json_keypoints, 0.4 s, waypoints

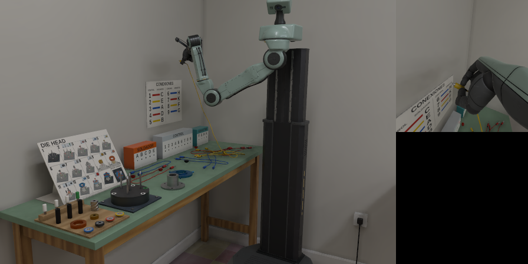R 64 -634 618, -16 -64 -76, -92 -19 35, 1, tips 22 41 129, 25 67 131, 8 54 76, -14 52 68. Base. Camera 1966 775 586, -81 -55 -18, -56 83 0
{"arm": {"points": [82.9, -557.2, 708.7, 73.7, -631.6, 614.4, 54.6, -635.5, 621.7], "thumb": [21.7, 40.7, 128.7], "index": [24.8, 67.4, 130.7], "middle": [7.9, 53.8, 76.4], "ring": [-14.1, 51.9, 68.2]}, "base": [0.0, 0.0, 0.000]}

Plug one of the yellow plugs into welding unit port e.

{"arm": {"points": [107.6, -556.0, 733.4, 99.3, -629.5, 638.4, 80.8, -633.4, 645.1], "thumb": [22.9, 45.0, 126.3], "index": [25.7, 63.4, 128.6], "middle": [8.0, 53.8, 76.5], "ring": [-14.1, 51.9, 68.3]}}
